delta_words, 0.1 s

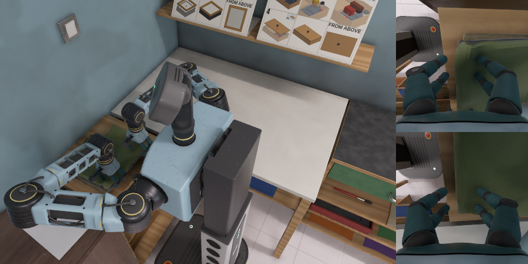R -271 1007 794, -6 100 4, -87 -7 48, 49, tips 18 -33 131, 19 32 131, -19 33 131, -19 -33 131. L -361 1007 639, -6 100 3, -87 -7 48, 52, tips 19 34 131, 19 -34 131, -19 -34 131, -19 33 131. Base. Camera 1072, -1 75 66, 100 2 0

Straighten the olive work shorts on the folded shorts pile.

R right 5 up 3 near 3 tipnear 3 tipright 4 open 17t500492500i500508500m500508500r500492500 L right 4 up 3 near 3 tipnear 2 tipright 5 open 14t500507500i500493500m500492500r500508500 B500500500
